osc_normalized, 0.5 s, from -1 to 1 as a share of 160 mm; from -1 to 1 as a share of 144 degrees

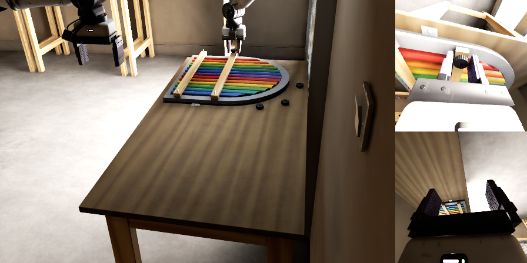R 443 74 298, 0 0 -100, 0 -100 0, 94. L -341 299 59, 0 0 -100, -2 100 0, 33. Base. Camera 1387 594 669, -83 -23 -50, -24 97 -6

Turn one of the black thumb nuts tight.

[0.000, 0.000, 0.000, 0.000, 0.000, 0.000, -1.00, -0.001, -0.002, -0.001, 0.000, 0.000, -0.002, 0.65, 0.000, 0.000, 0.000]
